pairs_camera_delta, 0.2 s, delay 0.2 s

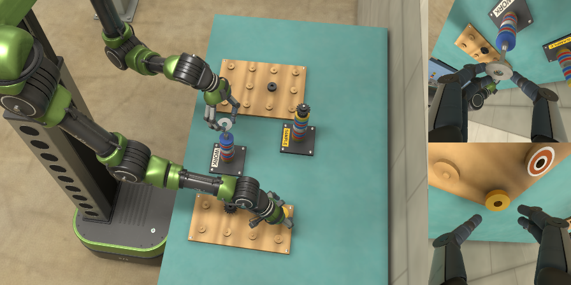R 221 220 1635, 39 10 92, -59 -74 33, 62, tips 0 -40 145, 12 38 146, -12 39 146. L 37 -60 1585, 24 81 54, 81 -47 35, 33, tips 0 26 145, 12 -29 147, -12 -20 145. Base. Camera 1604, -6 -48 -87

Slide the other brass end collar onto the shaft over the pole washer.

R: position x=+0 y=+0 z=+0 grip=-9 thumb thumb_x=+0 thumb_y=+6 thumb_z=+0 index index_x=+0 index_y=-5 index_z=+0 middle middle_x=+0 middle_y=-5 middle_z=+0 | L: position x=+3 y=+7 z=+12 rotation rx=-0.1 ry=-0.9 rz=+0.5 grip=-16 thumb thumb_x=+0 thumb_y=-13 thumb_z=-4 index index_x=+0 index_y=+18 index_z=-5 middle middle_x=+0 middle_y=+6 middle_z=-2 | base forward=+0 left=+0 turn_left=+0.0
